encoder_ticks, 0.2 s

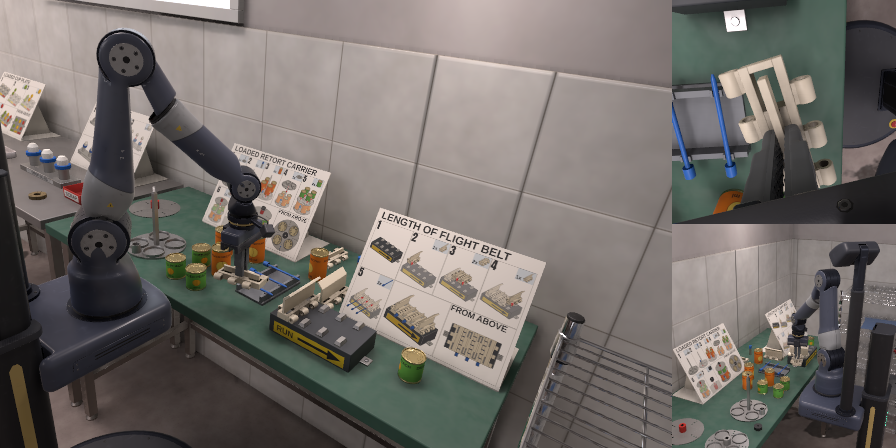R joints 36 16 117 0 46 42, 301 -175 118, 1 0 -100, -98 -22 0, 5. Torso joints 530. Base. Camera -426 -869 693, 79 48 -39, 56 -82 11
2457,2231,3381,2048,2575,2522,5,530,0,0,2048

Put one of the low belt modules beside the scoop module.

2462,2214,3325,2041,2653,2271,0,530,0,0,2048
